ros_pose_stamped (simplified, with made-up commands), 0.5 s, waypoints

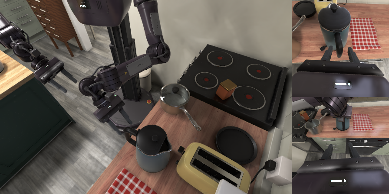R 473 -7 270, 20 80 -57, 97 -25 0, 50. L 573 262 187, 32 62 -72, 89 -46 0, 50. Camera 820 444 762, -57 -18 -80, -24 97 -5
right_pose: {position: {x: 0.4726, y: -0.0069, z: 0.2702}, orientation: {x: -0.699, y: -0.544, z: -0.366, w: 0.286}}
right_gripper: {position: 0.0505}
left_pose: {position: {x: 0.5725, y: 0.2620, z: 0.1871}, orientation: {x: -0.792, y: -0.482, z: -0.321, w: 0.195}}
left_gripper: {position: 0.0499}

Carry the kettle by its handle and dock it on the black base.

right_pose: {position: {x: 0.4731, y: -0.0065, z: 0.2700}, orientation: {x: -0.699, y: -0.544, z: -0.365, w: 0.286}}
left_pose: {position: {x: 0.5864, y: 0.3115, z: 0.1356}, orientation: {x: -0.732, y: -0.567, z: -0.298, w: 0.231}}
